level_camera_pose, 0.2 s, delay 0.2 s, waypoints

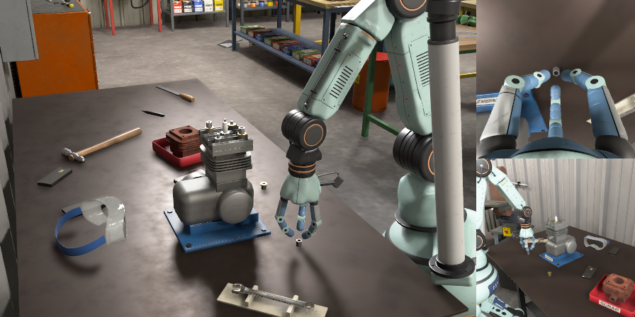R 139 668 1075, 0 100 1, -28 1 -96, 22, tips 0 -19 147, 16 9 147, -17 9 147. Base. Camera 711, 0 41 91, 100 0 0
R535667519500600501472501404022t500500500i500500500m500500500 B500500500

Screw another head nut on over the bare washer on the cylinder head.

R535668519500600501474501403021i501500500
